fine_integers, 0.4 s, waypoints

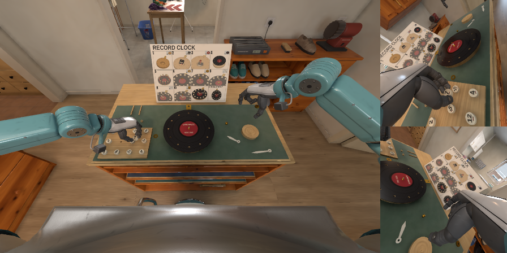R 472 -233 176, 0 0 -100, 86 51 0, 47, tips 15 5 124, 15 89 124, 6 43 74. L 399 237 80, 0 0 -100, -76 65 0, 15, tips 15 -29 124, 24 -58 126, 6 -59 125. Base. Head 0 55. Camera 121 0 551, 57 0 -82, 0 -100 0
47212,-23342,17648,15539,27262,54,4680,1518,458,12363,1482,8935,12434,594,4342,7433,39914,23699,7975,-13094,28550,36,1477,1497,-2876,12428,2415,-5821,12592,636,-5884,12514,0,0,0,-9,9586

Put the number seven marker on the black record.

47217,-23334,17656,15538,27265,63,4662,1474,468,12358,1476,8942,12434,593,4371,7450,38706,10963,8543,-11625,29200,1,4,1597,-3576,12328,2317,-5383,12453,626,-5673,12415,-3,-2,1,-39,9596
